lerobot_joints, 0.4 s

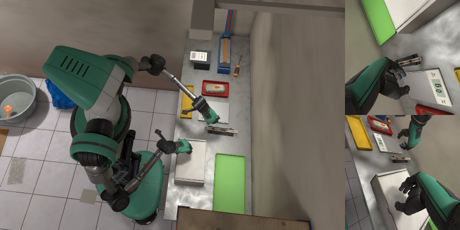R joints 12 26 -46 120 14 -72 17, 364 -5 143, 3 -3 -100, 80 60 1, 31, tips 15 24 125, 21 69 126, 4 70 126, -12 70 122, -27 72 109. L joints 42 42 -59 94 33 -72 -27, 514 238 135, 21 64 -74, -48 72 50, 25, tips 15 -27 125, 21 -66 125, 4 -67 125, -13 -67 121, -28 -69 110. Torso joints 454. Base. Camera 384 -639 1687, -5 48 -87, 99 10 0
{"right_j1.pos": 11.9, "right_j2.pos": 25.8, "right_j3.pos": -46.5, "right_j4.pos": 119.6, "right_j5.pos": 13.9, "right_j6.pos": -71.8, "right_j7.pos": 17.4, "right_grip.pos": 32, "right_thumb_x.pos": 14.9, "right_thumb_y.pos": 23.8, "right_thumb_z.pos": 124.6, "right_index_x.pos": 21.1, "right_index_y.pos": 69.3, "right_index_z.pos": 125.6, "right_middle_x.pos": 4.2, "right_middle_y.pos": 69.6, "right_middle_z.pos": 125.8, "right_ring_x.pos": -12.4, "right_ring_y.pos": 70.4, "right_ring_z.pos": 121.9, "right_little_x.pos": -27.4, "right_little_y.pos": 72.2, "right_little_z.pos": 109.3, "left_j1.pos": 42.5, "left_j2.pos": 41.9, "left_j3.pos": -59.1, "left_j4.pos": 93.7, "left_j5.pos": 33.5, "left_j6.pos": -71.6, "left_j7.pos": -27.3, "left_grip.pos": 26, "left_thumb_x.pos": 15.3, "left_thumb_y.pos": -26.7, "left_thumb_z.pos": 124.5, "left_index_x.pos": 20.7, "left_index_y.pos": -66.2, "left_index_z.pos": 125.5, "left_middle_x.pos": 3.8, "left_middle_y.pos": -66.8, "left_middle_z.pos": 125.3, "left_ring_x.pos": -12.8, "left_ring_y.pos": -67.0, "left_ring_z.pos": 121.4, "left_little_x.pos": -27.5, "left_little_y.pos": -69.2, "left_little_z.pos": 109.5, "t1.pos": 454.5, "forward.pos": 0.0, "left.pos": 0.0, "turn_left.pos": 0.0}

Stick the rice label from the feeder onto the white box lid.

{"right_j1.pos": 14.5, "right_j2.pos": 29.8, "right_j3.pos": -43.7, "right_j4.pos": 119.5, "right_j5.pos": 19.7, "right_j6.pos": -74.4, "right_j7.pos": 12.9, "right_grip.pos": 29, "right_thumb_x.pos": 14.9, "right_thumb_y.pos": 25.5, "right_thumb_z.pos": 124.6, "right_index_x.pos": 21.1, "right_index_y.pos": 68.5, "right_index_z.pos": 124.6, "right_middle_x.pos": 4.3, "right_middle_y.pos": 68.1, "right_middle_z.pos": 125.8, "right_ring_x.pos": -12.4, "right_ring_y.pos": 68.8, "right_ring_z.pos": 121.9, "right_little_x.pos": -27.4, "right_little_y.pos": 70.8, "right_little_z.pos": 109.3, "left_j1.pos": 37.9, "left_j2.pos": 48.8, "left_j3.pos": -69.4, "left_j4.pos": 98.6, "left_j5.pos": 2.7, "left_j6.pos": -73.2, "left_j7.pos": -21.3, "left_grip.pos": 25, "left_thumb_x.pos": 15.3, "left_thumb_y.pos": -26.5, "left_thumb_z.pos": 124.7, "left_index_x.pos": 20.4, "left_index_y.pos": -66.2, "left_index_z.pos": 125.5, "left_middle_x.pos": 3.8, "left_middle_y.pos": -66.9, "left_middle_z.pos": 125.3, "left_ring_x.pos": -12.8, "left_ring_y.pos": -66.9, "left_ring_z.pos": 121.5, "left_little_x.pos": -27.5, "left_little_y.pos": -69.0, "left_little_z.pos": 109.5, "t1.pos": 454.5, "forward.pos": 0.0, "left.pos": 0.0, "turn_left.pos": 0.0}
